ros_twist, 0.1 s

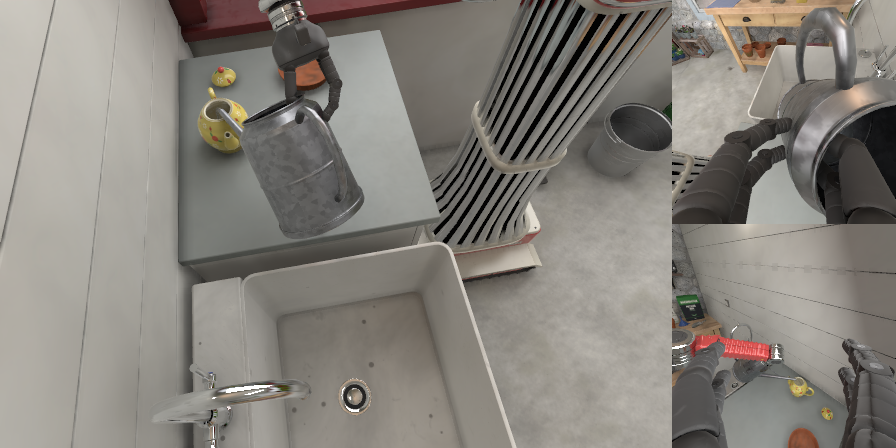R 446 -172 1561, 73 64 -24, 67 -74 7, 126, tips 18 -74 147, 18 74 147, -18 74 147, -18 -74 147. L 583 193 1176, -22 70 -68, 97 20 -11, 0, tips 18 16 145, 18 2 143, -18 -2 144, -18 11 143. Camera 626 667 1713, -4 -44 -90, -98 17 -4

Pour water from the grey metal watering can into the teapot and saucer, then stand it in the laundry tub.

right_twist: {linear: {x: 0.000, y: 0.000, z: 0.000}, angular: {x: 0.00, y: 0.00, z: 0.00}}
right_gripper: {position: 0.126}
right_thumb: {thumb_x: 0.000, thumb_y: 0.000, thumb_z: 0.000}
right_index: {index_x: 0.000, index_y: 0.000, index_z: 0.000}
right_middle: {middle_x: 0.000, middle_y: 0.000, middle_z: 0.000}
right_ring: {ring_x: 0.000, ring_y: 0.000, ring_z: 0.000}
left_twist: {linear: {x: 0.000, y: 0.000, z: 0.000}, angular: {x: 0.00, y: 0.00, z: 0.00}}
left_gripper: {position: 0.000}
left_thumb: {thumb_x: 0.000, thumb_y: 0.000, thumb_z: 0.000}
left_index: {index_x: 0.000, index_y: 0.000, index_z: 0.000}
left_middle: {middle_x: 0.000, middle_y: 0.000, middle_z: 0.000}
left_ring: {ring_x: 0.000, ring_y: 0.000, ring_z: 0.000}
